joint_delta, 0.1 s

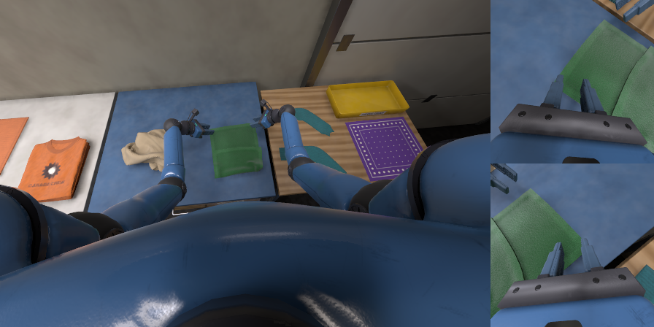R joints 5 26 59 43 -68 104, 659 -119 861, 35 61 -71, 87 -50 0, 34. L joints 7 22 65 44 -71 104, 638 137 860, 36 -61 -70, -86 -51 0, 35. Torso joints 734. Base. Head -6 67. Camera 88 -6 1635, 38 -4 -92, -11 -99 0

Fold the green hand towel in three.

R493517444510533476500 L493515453502529481500 B500500500
